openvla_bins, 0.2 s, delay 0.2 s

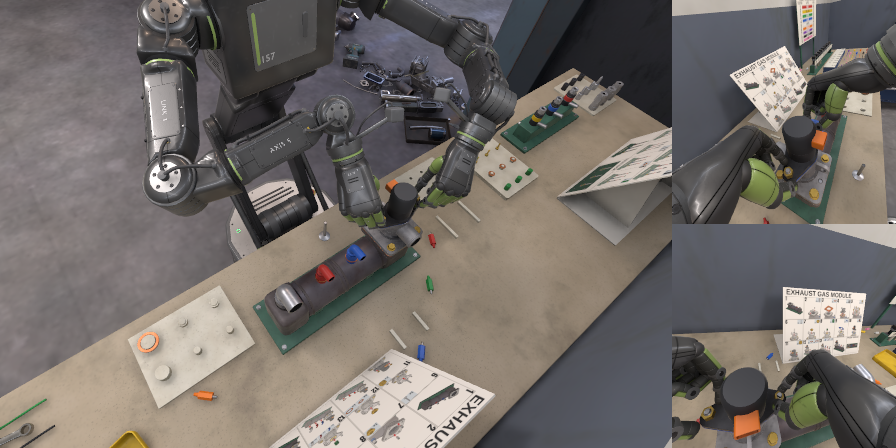R 90 -14 731, 38 46 80, 6 85 -52, 1, tips 15 34 124, 16 58 126, 7 44 71, -10 41 63, -21 39 58. L 174 -60 766, -48 43 76, 10 -84 53, 12, tips 15 -28 125, 15 -66 125, 7 -43 74, -10 -40 66, -21 -39 60. Base. Camera 821, 6 -53 -85

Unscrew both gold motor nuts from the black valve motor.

128 128 128 128 128 128 0 128 128 128 128 128 128 128 128 128 128 128 128 128 128 128 128 128 128 127 128 128 4 128 128 128 129 131 128 128 128 128 128 128 128 128 128 128 128 128 128
